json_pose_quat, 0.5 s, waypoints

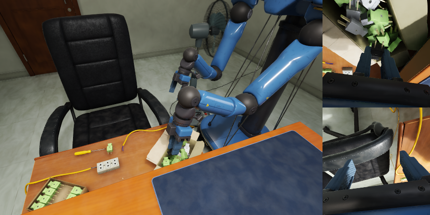R 535 -58 109, 38 13 -91, -3 99 13, 94. L 691 283 114, 27 15 -95, -2 99 15, 24. Camera 864 642 660, -25 -72 -64, -94 34 -1
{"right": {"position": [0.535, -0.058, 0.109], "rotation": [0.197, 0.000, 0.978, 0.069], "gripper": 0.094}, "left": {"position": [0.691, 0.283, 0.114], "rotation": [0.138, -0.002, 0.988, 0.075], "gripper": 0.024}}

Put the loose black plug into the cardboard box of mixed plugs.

{"right": {"rotation": [0.190, 0.000, 0.980, 0.065]}, "left": {"position": [0.689, 0.285, 0.108], "rotation": [0.137, -0.002, 0.988, 0.076], "gripper": 0.000}}
